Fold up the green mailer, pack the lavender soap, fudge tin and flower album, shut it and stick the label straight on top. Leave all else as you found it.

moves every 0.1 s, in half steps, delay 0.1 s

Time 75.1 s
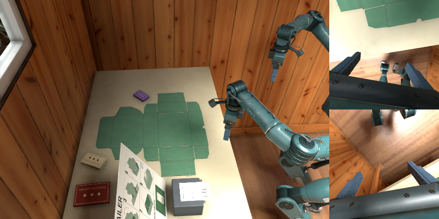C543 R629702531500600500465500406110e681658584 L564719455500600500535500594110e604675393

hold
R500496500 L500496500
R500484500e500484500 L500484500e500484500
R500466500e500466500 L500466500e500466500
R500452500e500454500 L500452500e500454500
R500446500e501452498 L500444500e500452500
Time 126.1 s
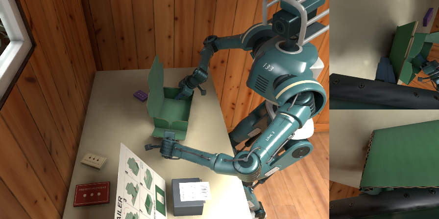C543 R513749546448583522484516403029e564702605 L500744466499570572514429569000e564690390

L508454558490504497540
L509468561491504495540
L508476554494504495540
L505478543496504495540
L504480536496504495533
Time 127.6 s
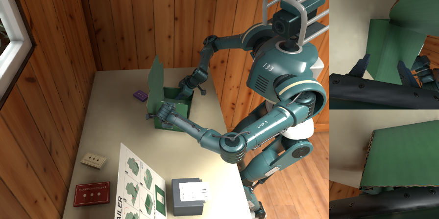C543 R513749546448583522484516403029e564702605 L504731486512576563514436575067e553682402

L496508500
L497510505
L499516515491502500496
L502524526474502502500
L502532530456500507488
L502536523444498514500
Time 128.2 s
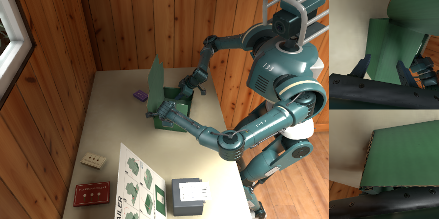C543 R513749546448583522484516403029e564702605 L505734490511583554516445582059e549679408

L498538508438496520485e469444565
Re506514496 L495538497442494529500e475446557
L492540494451494538486e483458547
L489544490464496549500e490472533
L488540489473500558494e494484520
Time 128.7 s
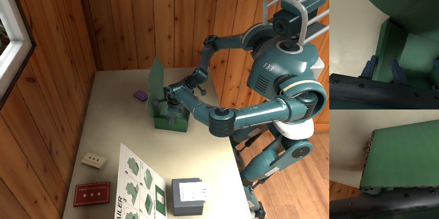C543 R513749546448583522484516403029e564702605 L504741490484598508519495598032e543666421

L485534486481502560497e497496510
L486528488489504553494e497508510
L487532486492504538500e498514504
L488544480493502523500e497522505
L491550478491498509500
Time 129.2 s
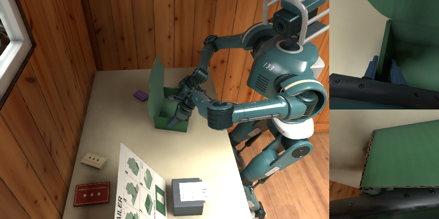C543 R513749546448583522484516403029e564702605 L502745489443582501521513597030e543666422

L492550476490496502490
L494548477488494496500
L495544479487494495490
L494536481488496496490
L496536482488496496490
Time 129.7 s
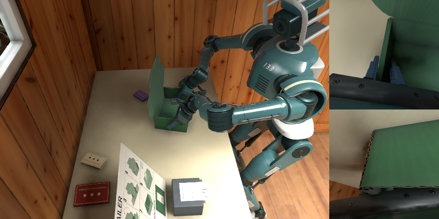C543 R513749546448583522484516403029e564702605 L501747488440580502520513597025e543667422

L496536482487496495490
hold
L495540484488496496503
L495544484488496496506
L496544487490496497500
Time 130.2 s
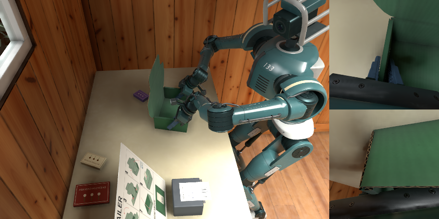C543 R513749546448583522484516403029e564702605 L501747487440580501520514597025e543667422

L494538490
hold
hold
hold
L492524494495498504495
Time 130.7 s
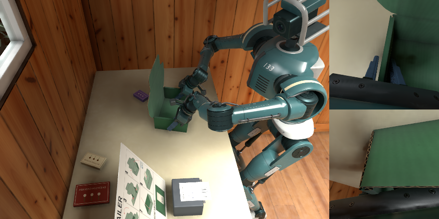C543 R513749546448583522484516403029e564702605 L501748486442582499520516597027e543667423

L492514494495498504481
hold
L491518491
L492524494
L492528494
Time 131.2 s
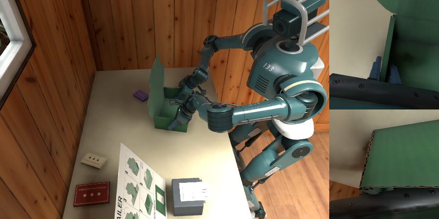C543 R513749546448583522484516403029e564702605 L501748487443582500521514597015e543667422

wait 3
L492530494492496507510
L492532494492496507509
L490536493492498507509
L492532494495498506500
L492532494
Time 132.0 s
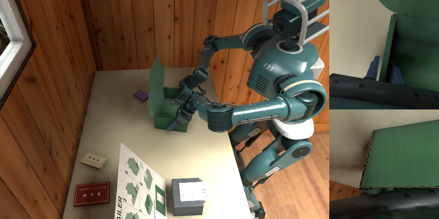C543 R513749546448583522484516403029e564702605 L501748486443582499520516597026e543667422

hold
hold
L491532495499498506503
hold
hold
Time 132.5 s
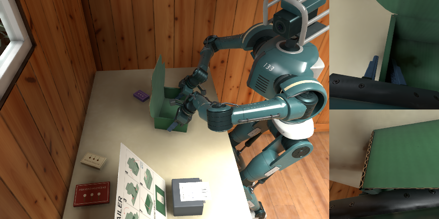C543 R513749546448583522484516403029e564702605 L501749486442582498520517597029e543667423

L493530496
R499534506504502506507 L493528496500498504507
R499522506 L493514496
R499502506e506508501 L493494496e500492500
R497466505e496492500 L493456496e501468494
R497426505503502508540e482462504 L493416496499500506540e507446486
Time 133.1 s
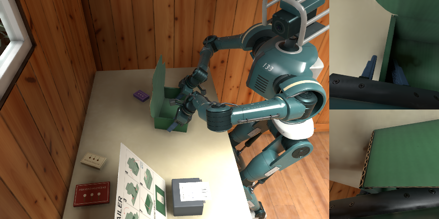C543 R513748546449583523483516403036e563702605 L501747486443582497519517597036e543664422

R499400511500504504540e475432514 L499394488501498503540e513434475
R502404523493512501540e490434524 L504396475503494499540e520436465
R504444563474534494540 L509416439505484496500e531448439
R508486603459556488540 L514438402507476490500e544462415
R502510623450568483532 L516452380508472488500e555476400
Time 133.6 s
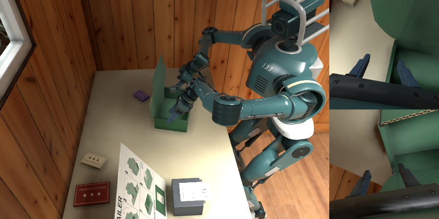C543 R513728555453586522467506406076e568688616 L502723477444582495512515598076e550650409

R492512617446568483500 L517456374509470487500e564482400
R460502596445566485500 L515458373509470487500e572484409
R428488571446562488500 L516458376509470487500
R400478534453550492500 L515458373509470487500
R384472503461540493500 L518458372509468487500
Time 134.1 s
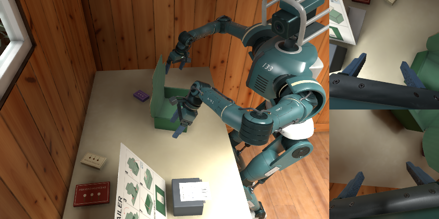C543 R503728581473596498419476447104e578683623 L506710444456589489487506599084e569647385

R380478475462540494500 L517456374509468487500e574502443
R384492459459548492500 L516456376509470487500e571502453
R403514439455560491500 L516456376509470487500e565506461
R422534424454570488500 L517458374509470487500e557510468
R442548416454574485500 L515458382508472488500
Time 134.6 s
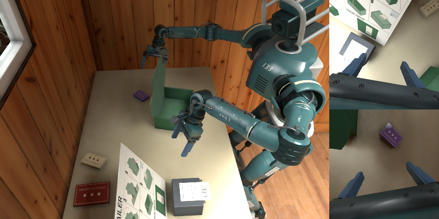C543 R475726572473592473404472499104e559689607 L510698412470594487461501592084e587648372

R454556414456574484500 L513462395505476489500
R461556417458570485500 L511474422505482491500
R468550427463562488500 L507484452503488495500
R476538445473546491500 L503494477
R486524466483528494500 L501498494
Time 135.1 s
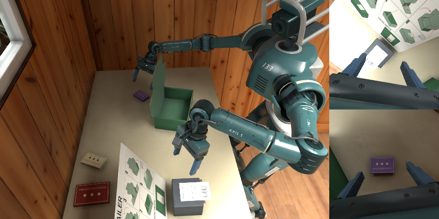C543 R464737554464584460419493558104e555698598 L512691391479597487446499584084e592650369

R493510483492514498500 L500500500498498499500
hold
L500502500500500500500
L500502500
hold
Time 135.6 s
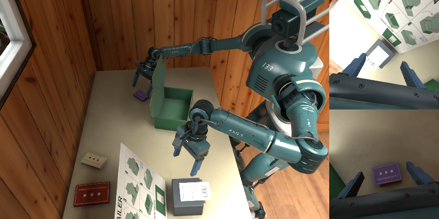C543 R462740549460582458428500569104e555700596 L513691390480597487445500584084e592650369

hold
R502500501 L499500502
hold
hold
hold
R501510498e501494494 Le502490501
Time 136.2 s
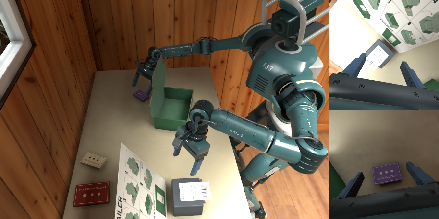C543 R462740549460582458428500569104e555700596 L512691391480597487445500584084e592650369

R499524497
R497540496500498500500
R497548496
R499540497
R500530500500500500460
